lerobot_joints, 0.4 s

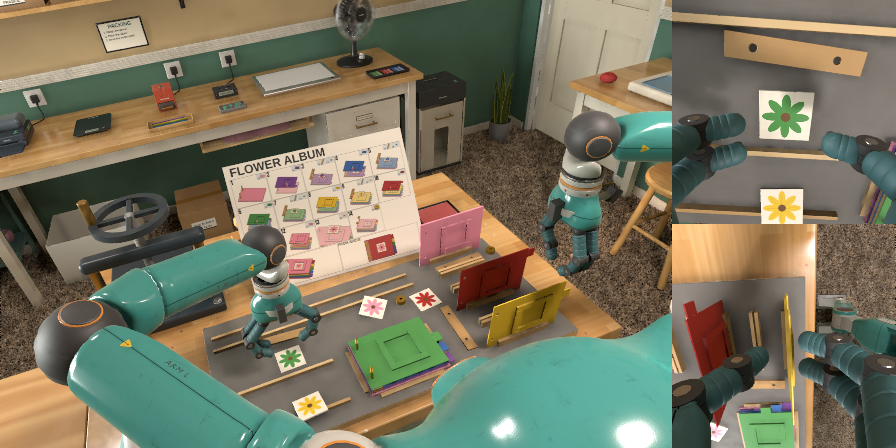R joints 93 95 -60 133 -67 92 63, 318 -275 1064, 1 1 -100, -100 1 -1, 22, tips 0 -20 146, 12 19 146, -12 19 146. L joints 101 66 -91 107 -82 75 -30, 456 205 937, 0 1 -100, 0 -100 -1, 51, tips 0 35 132, 12 -34 133, -12 -34 133. Torso joints 470. Base. Camera -157 262 1638, 78 -23 -59, -35 -93 -10
{"right_j1.pos": 93.2, "right_j2.pos": 94.9, "right_j3.pos": -59.7, "right_j4.pos": 133.3, "right_j5.pos": -67.4, "right_j6.pos": 92.0, "right_j7.pos": 62.9, "right_grip.pos": 17, "right_thumb_x.pos": 0.0, "right_thumb_y.pos": -20.3, "right_thumb_z.pos": 145.7, "right_index_x.pos": 11.5, "right_index_y.pos": 18.9, "right_index_z.pos": 146.1, "right_middle_x.pos": -11.5, "right_middle_y.pos": 18.6, "right_middle_z.pos": 146.3, "left_j1.pos": 101.4, "left_j2.pos": 66.4, "left_j3.pos": -91.3, "left_j4.pos": 106.9, "left_j5.pos": -81.9, "left_j6.pos": 74.8, "left_j7.pos": -30.0, "left_grip.pos": 41, "left_thumb_x.pos": 0.0, "left_thumb_y.pos": 34.6, "left_thumb_z.pos": 131.5, "left_index_x.pos": 11.5, "left_index_y.pos": -34.0, "left_index_z.pos": 132.9, "left_middle_x.pos": -11.5, "left_middle_y.pos": -33.8, "left_middle_z.pos": 132.7, "t1.pos": 470.4, "forward.pos": 0.0, "left.pos": 0.0, "turn_left.pos": 0.0}

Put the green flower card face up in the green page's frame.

{"right_j1.pos": 93.2, "right_j2.pos": 94.9, "right_j3.pos": -59.7, "right_j4.pos": 133.3, "right_j5.pos": -67.4, "right_j6.pos": 92.0, "right_j7.pos": 62.9, "right_grip.pos": 17, "right_thumb_x.pos": 0.0, "right_thumb_y.pos": -20.3, "right_thumb_z.pos": 145.8, "right_index_x.pos": 11.5, "right_index_y.pos": 19.0, "right_index_z.pos": 146.0, "right_middle_x.pos": -11.5, "right_middle_y.pos": 18.4, "right_middle_z.pos": 146.3, "left_j1.pos": 98.8, "left_j2.pos": 65.2, "left_j3.pos": -92.3, "left_j4.pos": 107.3, "left_j5.pos": -85.3, "left_j6.pos": 72.1, "left_j7.pos": -28.4, "left_grip.pos": 41, "left_thumb_x.pos": 0.0, "left_thumb_y.pos": 35.2, "left_thumb_z.pos": 131.1, "left_index_x.pos": 11.5, "left_index_y.pos": -33.7, "left_index_z.pos": 132.1, "left_middle_x.pos": -11.5, "left_middle_y.pos": -33.9, "left_middle_z.pos": 132.6, "t1.pos": 470.3, "forward.pos": -0.1, "left.pos": 0.2, "turn_left.pos": 0.0}
